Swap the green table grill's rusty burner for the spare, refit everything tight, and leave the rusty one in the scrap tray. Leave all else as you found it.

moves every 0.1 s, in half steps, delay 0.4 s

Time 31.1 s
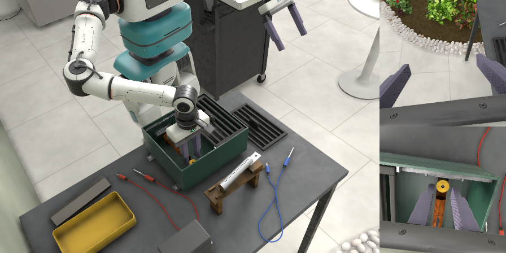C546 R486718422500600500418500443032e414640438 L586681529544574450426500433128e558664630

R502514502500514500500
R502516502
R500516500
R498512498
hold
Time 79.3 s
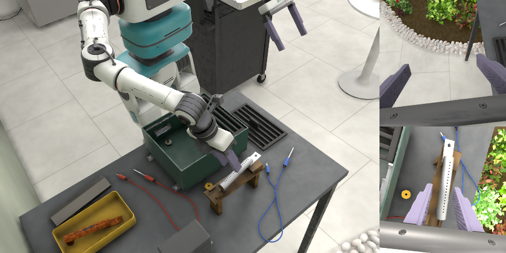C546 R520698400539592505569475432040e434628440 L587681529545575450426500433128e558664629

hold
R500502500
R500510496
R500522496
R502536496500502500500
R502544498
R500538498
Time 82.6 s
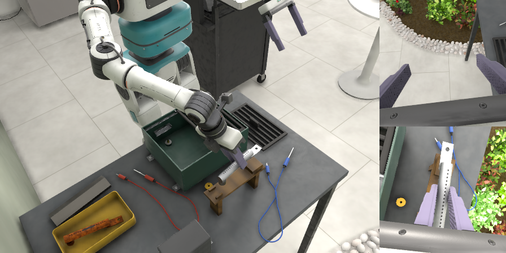C546 R522696402539592501563474427021e431626439 L587681528544574450425500433128e558664630

R464496526502538500500
R464496526500536500500
R464496526500536500500
R462498526502538500500
R462498528502538500500
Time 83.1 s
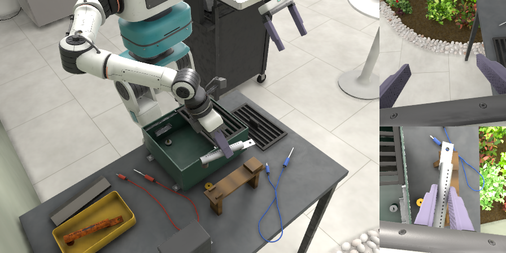C546 R512693409537592487534474410021e415618437 L586681528544575450425500433128e558664630

R462496526500538500500
R462496526500538500500
R464498528502538500500
R464498528502538500500
R462498528500538500500
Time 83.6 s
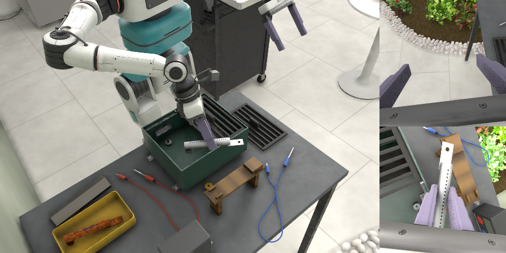C546 R502692416531592475500474404021e407615438 L586681528544575450425500433128e558664630

R460498528500538500500e498490502
R462496528500536502500e504486502
R462496528500536502500
R462498528500538500500
R462498528500538500500
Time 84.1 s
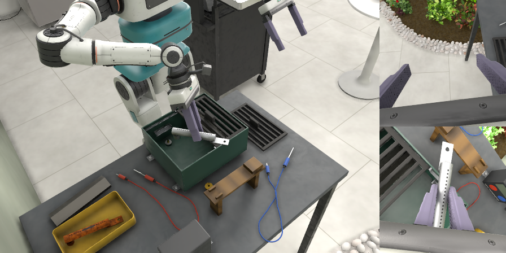C546 R491691424521592466466474410021e405613438 L586681528544574450425500433128e558664630

R460502530502538500500
R462510530502536500500
R466530528500532500500
R473552522500528500500
R483572513500516500500e518528495
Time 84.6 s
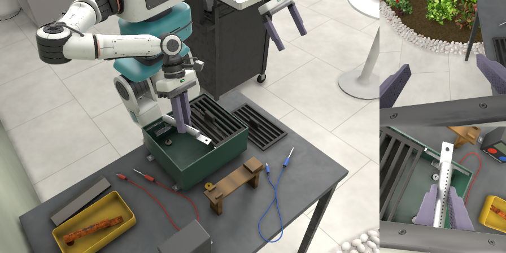C546 R480691432507592461436474428021e405612438 L586681529544575450426500433128e558664630

R496580504e522530497
R500564500
R500538500502500500500
R500516502
R500504500500500500500
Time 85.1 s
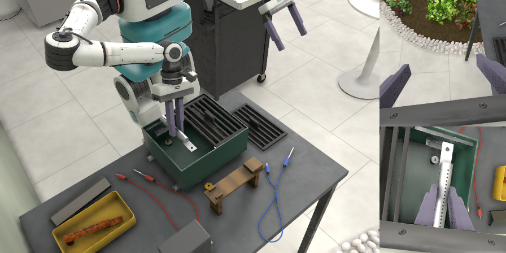C546 R474706437499592460423474442021e410618437 L586681529544574450426500433128e558664630

R500500500
hold
hold
R500508500
R500518500
R498534502
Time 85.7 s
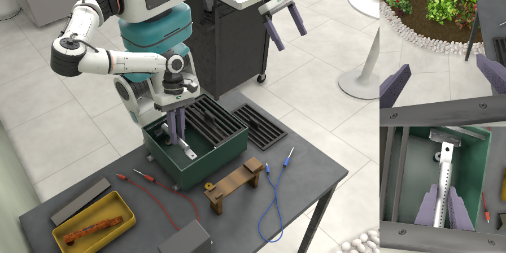C546 R474712437499592461423474442021e411621437 L586681528544574450426500433128e558664629

R498544504
R500538502
R502526500
R500520500
R500516500
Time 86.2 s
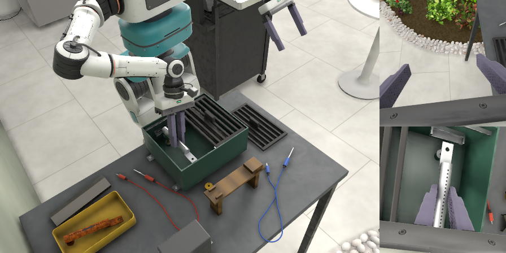C546 R474719437499592461423474442021e413625437 L586681529544575450426500433128e558664629

R500514500
R500512500
R500508500e506496500
Re504496500
hold
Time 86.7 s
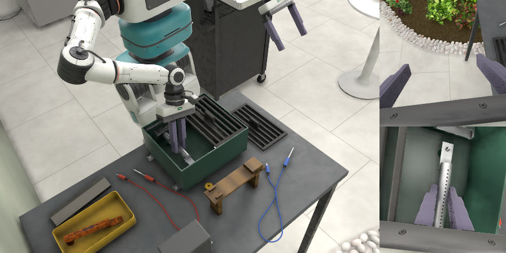C546 R474725437499592461423474442021e414628437 L586681528544575450426500433128e558664629

hold
R500504500498500498519
hold
hold
hold
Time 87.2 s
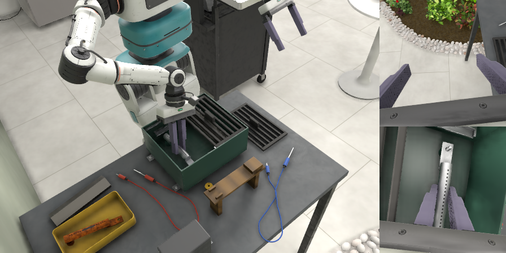C546 R474725437499592461423474442021e415627437 L586681529544574450425500433128e558664630

hold
hold
hold
hold
hold
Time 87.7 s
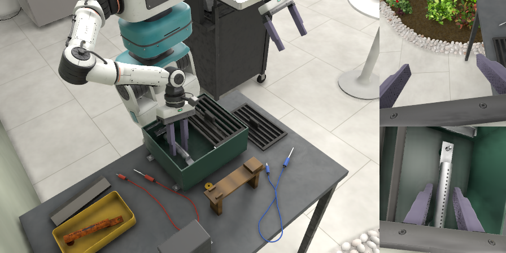C546 R474726437499592460423474442040e415628437 L586681528544575450425500433128e558664630

hold
R500498500
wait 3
R500488500
R500472500
R500446500
R500424500
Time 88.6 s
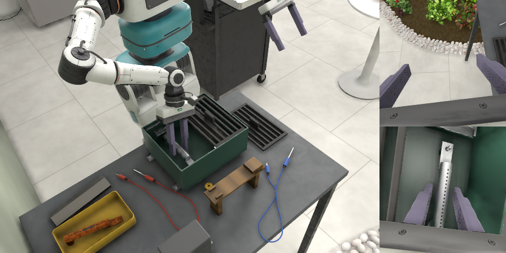C546 R474725437499592460423474442040e414628437 L586681529544574450426500433128e558664630

R498410500e482454503
R500404498502502502492e480450503
R507412490504502502500e482458503
R515428479508502500500e492468506
R530460460516502501500
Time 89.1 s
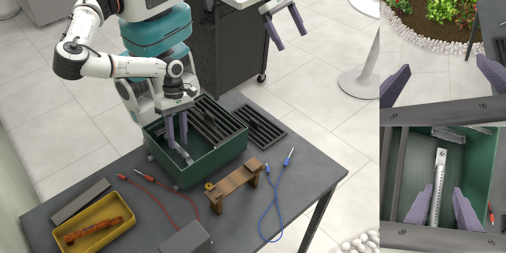C546 R474711437500592460423474442040e410620437 L586681528544574450425500433128e558664630

R543490444522502499500
R552514435524502499500
R554526429524502497500
R556530429526502498500
R554532431524502497500
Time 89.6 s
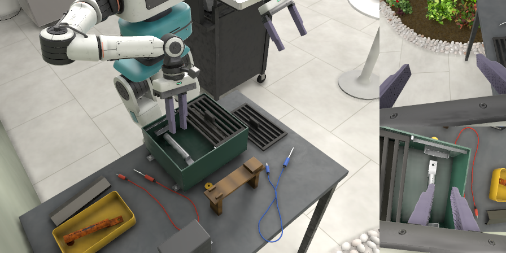C546 R479693430498595469422479441032e409613438 L586681529544574450426500433128e558664630

R547542441520500497500
R537556452516500499500
R522574471508500498500
R509590488502500498500
R502594496
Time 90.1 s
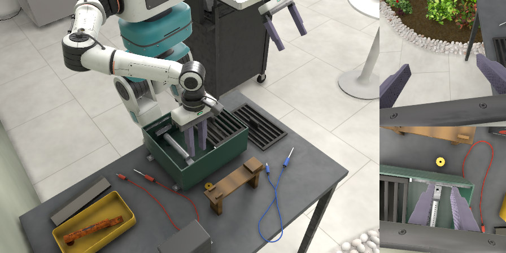C546 R494700411499600494421496439032e426621438 L586681529545575450426500433128e558664630

R500586498
R500564500
R500540500
R500518500
hold
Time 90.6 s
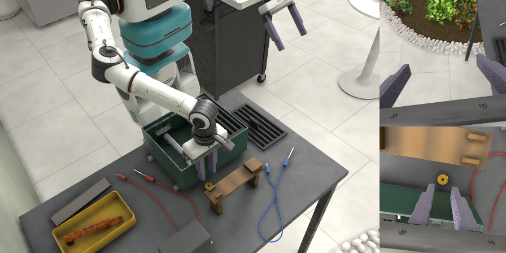C546 R498722406500600501420500439032e436635441 L586681528544574450426500433128e558664630

hold
R500510498
R500522498500498500500
R500526500
R500522502
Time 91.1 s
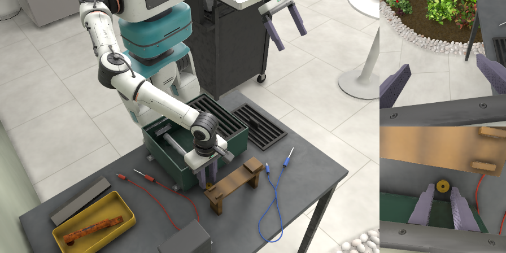C546 R498730406500600500421500439032e437638442 L586681529544574450426500433128e558664630

R500512500
R500504500
hold
R500500500500500500491
hold
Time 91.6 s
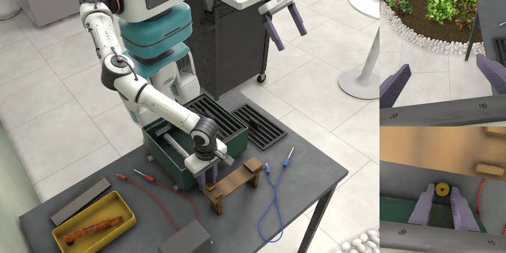C546 R498735406500600500421500439032e439641443 L586681529544575450426500433128e558664630

hold
hold
hold
hold
hold
hold
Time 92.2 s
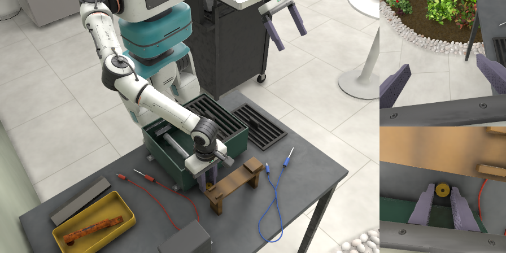C546 R498735406500600500421500439025e439641443 L586681529544574450426500433128e558664630

R500488500
R500474500
R500452498
R500430500e487452487
R500410500e483444487
R498398502
R494398506500496502500
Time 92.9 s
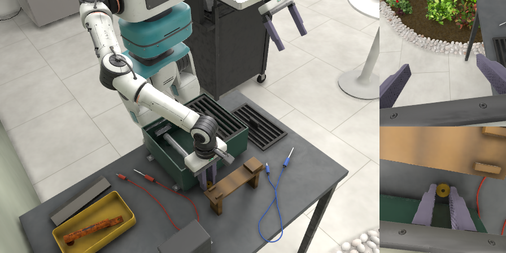C546 R498730406500600500421500439025e437638442 L586681528544574450425500433128e558664630

R489404515500492502500
R478416529502488500500
R466430540502484500500
R457466552500478500500
R457504558500476500500
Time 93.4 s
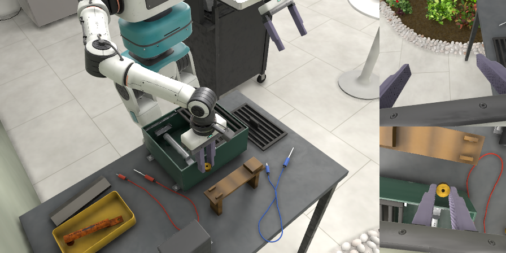C546 R497703408500600499423499436025e430622439 L586681528544575450425500433128e558664630

R467546544502482502500
R481574523502488502500
R491590512
R498588504
R500564500
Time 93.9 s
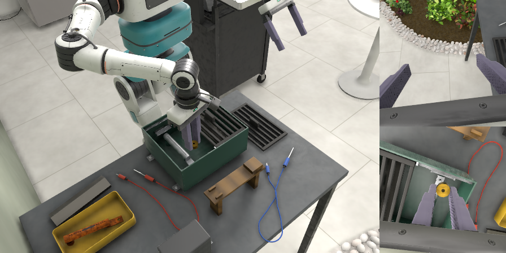C546 R487698420500600499436499423025e415619437 L586681529544574450425500433128e558664630

R500538500
R500518500
hold
hold
hold
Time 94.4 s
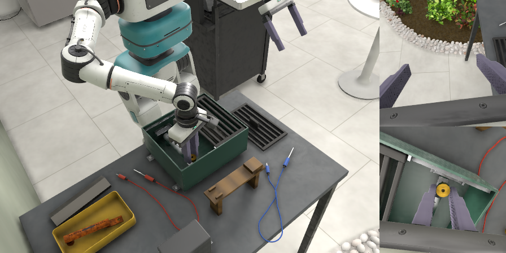C546 R486717422500600500438500422025e416627437 L586681528544575450426500433128e558664630

R500504500
R500510500500500498500
R500514500e502498500
R500514500
R502514500
R500514502500502500500
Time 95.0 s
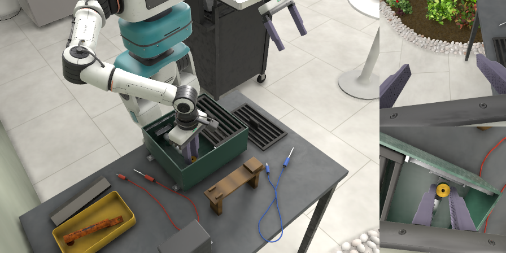C546 R486719422500600500438500422025e416628437 L586681529544574450426500433128e558664630

R500506500500516500500
R500502500500532500500
R502502500500546500500
R502502502500552500500
R502502502500554500500
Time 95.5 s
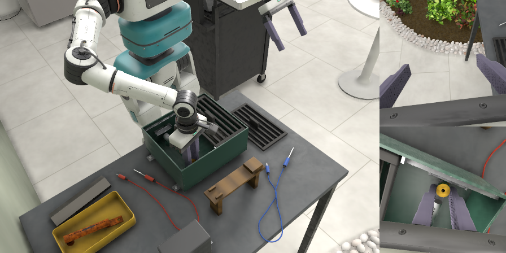C546 R486722422501600500434500425025e417629437 L586681529544574450426500433128e558664630

R502500502500554500500
R502500500500550500500
R502500500500540500500
R500500500500522500500
hold
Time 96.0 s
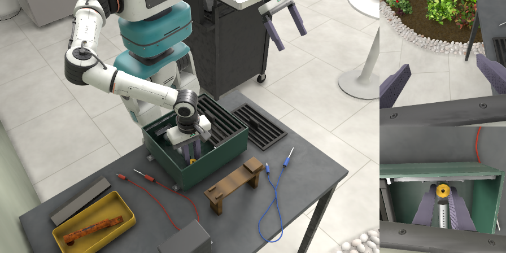C546 R486722422500600499406500465024e417629437 L586681529544574450426500433128e558664630

R500500500
hold
R500500500500500500508
hold
R500498500
R498492500
R500486500
